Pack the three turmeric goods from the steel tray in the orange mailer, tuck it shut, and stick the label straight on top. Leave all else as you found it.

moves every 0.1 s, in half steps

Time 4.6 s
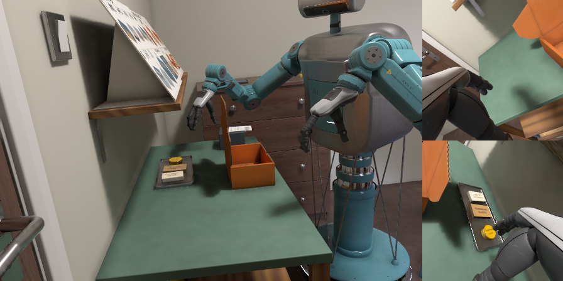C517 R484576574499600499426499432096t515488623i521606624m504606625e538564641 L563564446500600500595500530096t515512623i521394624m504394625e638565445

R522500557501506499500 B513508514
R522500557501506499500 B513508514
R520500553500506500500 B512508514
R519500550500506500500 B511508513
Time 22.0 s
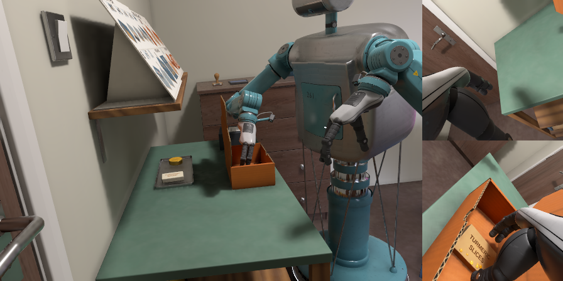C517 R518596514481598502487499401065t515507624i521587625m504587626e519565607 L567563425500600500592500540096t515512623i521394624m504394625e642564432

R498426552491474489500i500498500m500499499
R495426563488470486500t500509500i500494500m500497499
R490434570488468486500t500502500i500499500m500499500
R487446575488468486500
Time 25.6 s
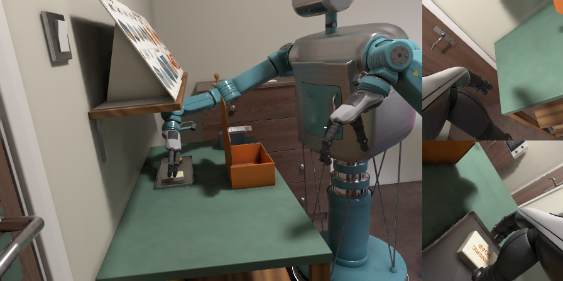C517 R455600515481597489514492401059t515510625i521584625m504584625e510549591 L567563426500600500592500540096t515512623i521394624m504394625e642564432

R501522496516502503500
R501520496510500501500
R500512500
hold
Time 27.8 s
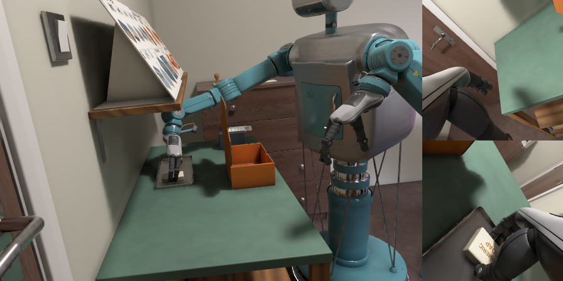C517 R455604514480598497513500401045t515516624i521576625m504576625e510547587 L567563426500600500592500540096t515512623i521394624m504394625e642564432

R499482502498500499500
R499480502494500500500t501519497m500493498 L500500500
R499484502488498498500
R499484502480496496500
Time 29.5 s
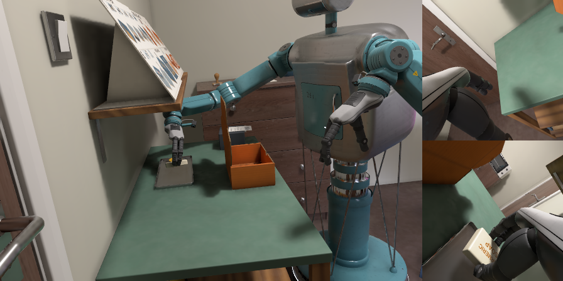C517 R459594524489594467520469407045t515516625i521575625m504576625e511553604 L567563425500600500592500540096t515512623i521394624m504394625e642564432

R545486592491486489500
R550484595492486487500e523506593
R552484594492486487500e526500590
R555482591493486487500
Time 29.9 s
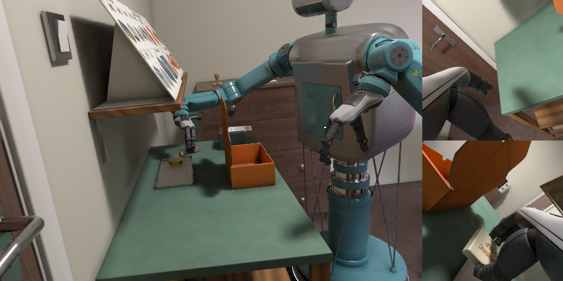C517 R471591544500592460527462411045t515516625i521575625m504576625e516555624 L567563426500600500592500540096t515512623i521394624m504394625e642564432

R558480588495486488500
R563478585495486488500
R570478579498486487500
R574476572500488487500
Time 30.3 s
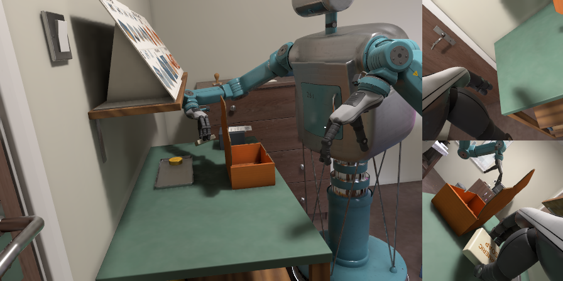C517 R485586561511590459532458415045t515516625i521575625m504576625e524553641 L567563426500600500592500540096t515512623i521394624m504394625e642564432

R582476559503490490500e539462575
R592478542508492494500e538452571
R596480509514496496500e531454554
R593482473517502499500
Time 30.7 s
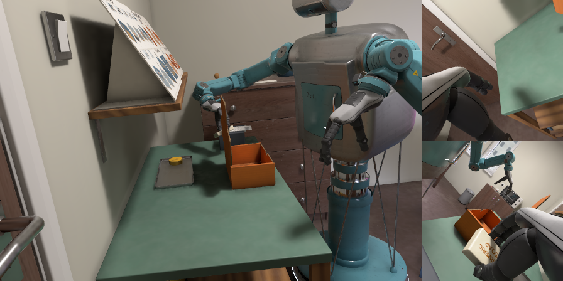C517 R505581567515593466533463413045t515516625i521575625m504576625e532544655 L567563426500600500592500540096t515512623i521394624m504394625e642564432

R578488439520510502500
R560490416519518506500
R542490406518524510500
R532492405517526514500
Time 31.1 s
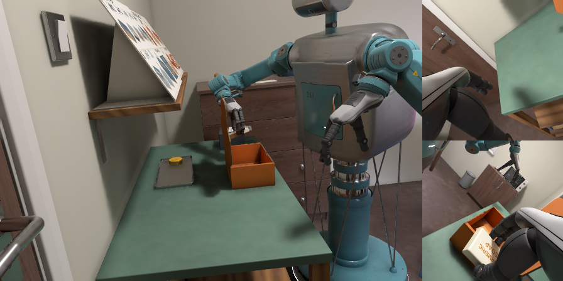C517 R517580550506598479522479405045t515516625i521575625m504576625e529545651 L567563426500600500591500540096t515512623i521394624m504394625e642564432

R523494409516528516500
R516498411514530517500
R510502409514530517500
R507504406514530517500
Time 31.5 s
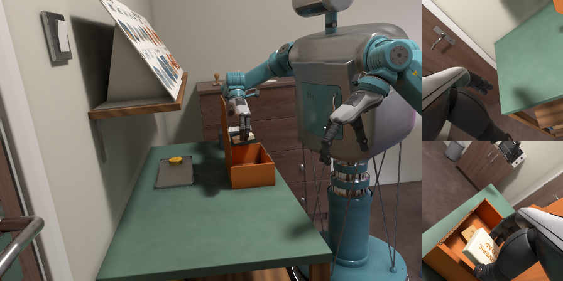C517 R519580531491599491503491400045t515516625i521575625m504576625e518553631 L567563426500600500591500540096t515512623i521394624m504394625e642564432

R502504406514530517500
R501506410512528516500
R499506429508522513500
R499504449508514509500
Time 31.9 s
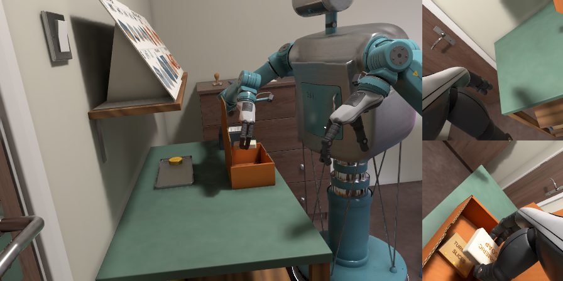C517 R519581514481598502485499401045t515516625i521575625m504576625e514558606 L567563425500600500591500540096t515512623i521394624m504394625e642564432

R500502475
R500500492501502503500
hold
R500500500
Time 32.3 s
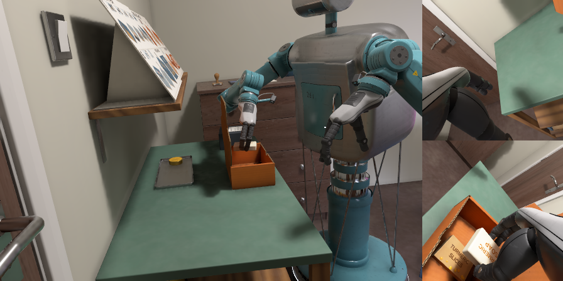C517 R519581512479598504484500401045t515516625i521575625m504576625e514558601 L567563426500600500592500540096t515512623i521394624m504394625e642564432

R500504500
R501520498
R501538496
R501556498
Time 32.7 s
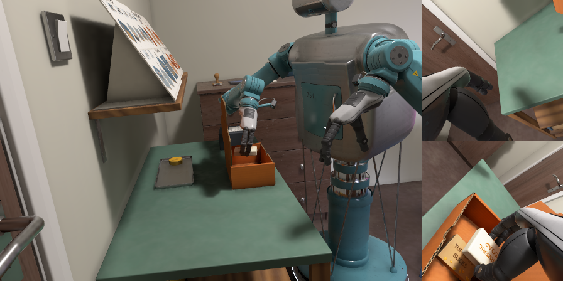C517 R519587512479598504484500401045t515516625i521575625m504576625e515560601 L567563426500600500592500540096t515512623i521394624m504394625e642564432

R500568500
R500558500
R500540500
R500528500
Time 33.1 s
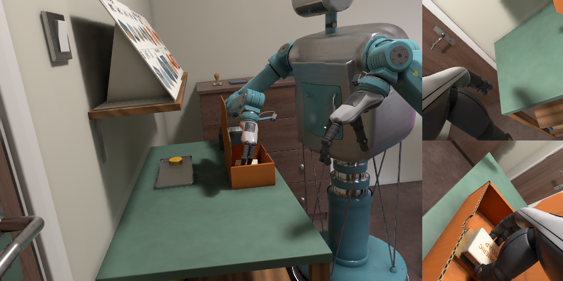C517 R519598512479598504484500401045t515516625i521575625m504576625e518565604 L567563426500600500592500540096t515512623i521394624m504394625e642564432

R500522500m501493498
R500512500
Rt501515497i499491498m501495498
Rt500505500i500497500m500498500
Rt500499500i500501500m499500500
Rt500499500i500501500m499501500
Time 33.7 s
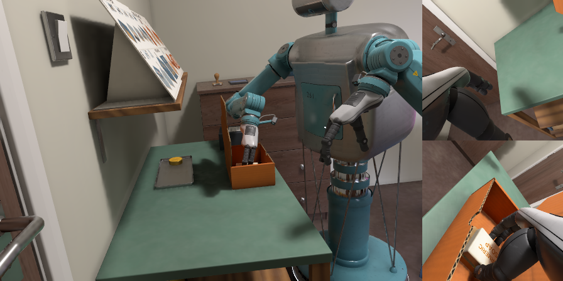C517 R519600512479598503484500401048t515513625i521576626m504577625e519566604 L567563426500600500592500540096t515512623i521394624m504394625e642564432

Rt500499500i500502500m500502500
Rt500498500i500502500m500503500
Rt500495500i500507500m500506500
Rt500495500i500507500m500507500
Rt500497500m500505500
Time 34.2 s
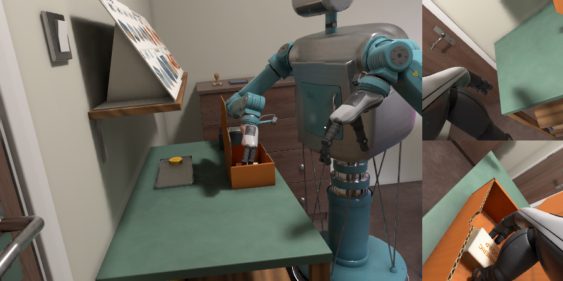C517 R519600512479598504484500401059t515509625i521583626m504583625e519566604 L567563426500600500592500540096t515512623i521394624m504394625e642564432

hold
hold
hold
R500484500
R499464504
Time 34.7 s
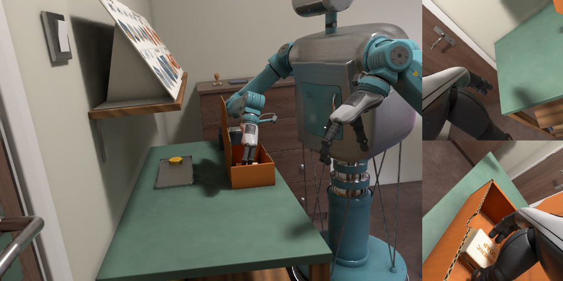C517 R519598512479598503484500401060t515509625i521584626m504584625e519565604 L567563426500600500592500540096t515512623i521394624m504394625e642564432

R502450521505498497500
R503444543511496493500t500498500i500502500m500503500e474460517
R504440562514494490500
R503440576516492488500i500502500m500502500
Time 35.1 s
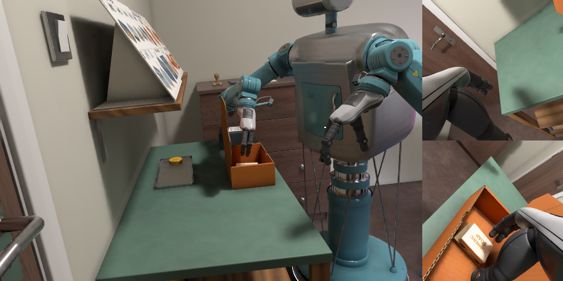C517 R520586522484598510487508401064t515507625i521586626m504587625e514558608 L567563425500600500592500540096t515512623i521394624m504394625e642564432

R500446586516490488500
R496454591516490490500
R491466594514492490500
R486476598512492489500
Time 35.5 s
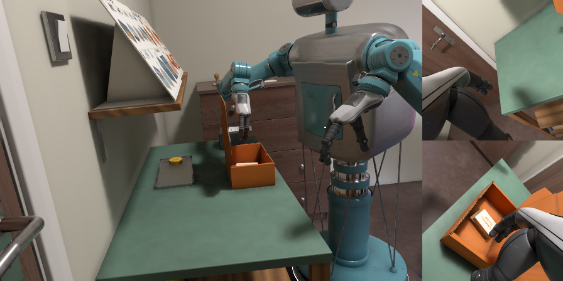C517 R519577542491598519495518402065t515507625i521586626m504587625e513550622 L567563425500600500592500540096t515512623i521394624m504394625e642564432

R481486601509492490500
R476494602509490490500
R469500599507490492500
R460504592502494494500
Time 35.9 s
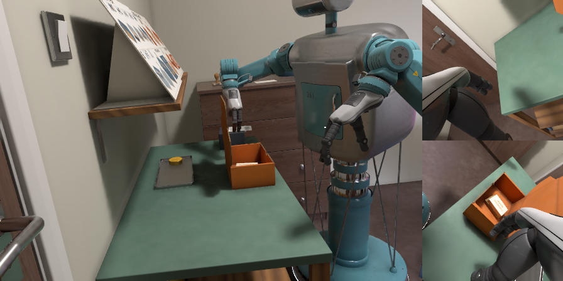C517 R514576564495597523503523403065t515507625i521586626m504587625e520542643 L567563426500600500592500540096t515512623i521394624m504394625e642564432

R446514579495496496500
R429524559490498497500
R417536530485502500500
R410544505482506503500
